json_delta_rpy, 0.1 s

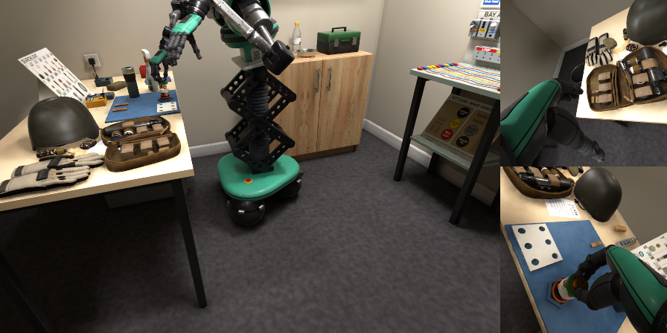R 454 -7 867, 0 1 -100, 81 59 0, 16, tips 11 32 124, 25 61 125, 7 65 126, -10 43 56, -22 42 51. L 346 478 1031, 0 1 -100, -85 -53 -1, 96, tips 15 12 123, 21 -106 124, 4 -106 125, -12 -107 122, -28 -104 102. Base. Camera 388 1541 1207, -19 -84 -51, -97 25 -5

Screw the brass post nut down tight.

{"right": {"grip": 0.01, "thumb": {"thumb_x": 1.0, "thumb_y": 0.1, "thumb_z": -0.6}, "middle": {"middle_x": -0.1, "middle_y": -1.0, "middle_z": -0.6}}}
